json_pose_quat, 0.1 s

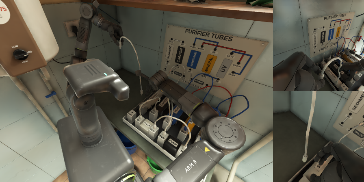R 411 186 1066, -17 25 -95, 82 57 0, 31, tips 16 24 124, 24 70 125, 6 70 125, -10 40 66, -21 39 60. L 352 388 1326, -2 -60 -80, -100 4 0, 2, tips 15 -35 125, 16 -59 127, 7 -45 63, -10 -44 56, -22 -42 51. Base. Camera 28 -249 1569, 43 63 -65, 82 -57 0
{"right": {"position": [0.411, 0.186, 1.066], "rotation": [0.136, -0.457, -0.876, -0.070], "gripper": 0.031, "thumb": [0.016, 0.024, 0.124], "index": [0.024, 0.070, 0.125], "middle": [0.006, 0.070, 0.125], "ring": [-0.010, 0.040, 0.066], "little": [-0.021, 0.039, 0.060]}, "left": {"position": [0.352, 0.388, 1.326], "rotation": [0.226, 0.658, -0.684, 0.219], "gripper": 0.002, "thumb": [0.015, -0.035, 0.125], "index": [0.016, -0.059, 0.127], "middle": [0.007, -0.045, 0.063], "ring": [-0.010, -0.044, 0.056], "little": [-0.022, -0.042, 0.051]}, "base": [0.000, 0.000, 0.000]}

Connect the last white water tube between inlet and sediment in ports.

{"right": {"position": [0.416, 0.216, 1.049], "rotation": [0.123, -0.499, -0.854, -0.080], "gripper": 0.030, "thumb": [0.015, 0.023, 0.124], "middle": [0.006, 0.069, 0.125], "ring": [-0.010, 0.041, 0.066], "little": [-0.021, 0.039, 0.059]}, "left": {"rotation": [0.226, 0.658, -0.684, 0.220], "gripper": 0.000, "thumb": [0.016, -0.052, 0.119], "index": [0.019, -0.041, 0.120], "ring": [-0.010, -0.043, 0.056]}}
